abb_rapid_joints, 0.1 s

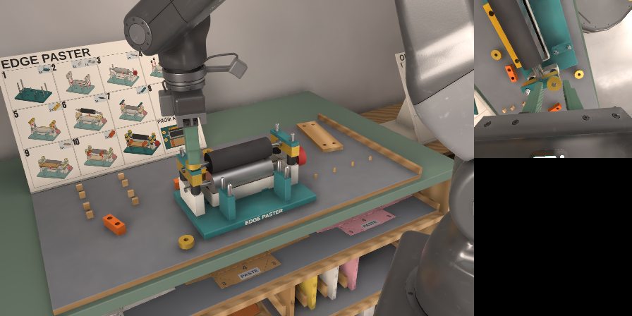R joints -2 34 92 0 54 141, 522 -51 975, 0 0 -100, -66 75 0, 33. Torso joints 486. Base. Camera 122 483 1319, 44 -76 -48, -87 -49 -4
MoveAbsJ [-1.8,33.8,92.2,-0.2,54.1,141.0], vmax, fine, tool0;
g_MoveTo 32.9;
Set_torso [486.0];
Set_base [0.0,0.0,0.0];

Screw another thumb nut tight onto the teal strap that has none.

MoveAbsJ [0.8,33.8,88.6,-0.2,57.7,125.8], vmax, fine, tool0;
g_MoveTo 35.9;
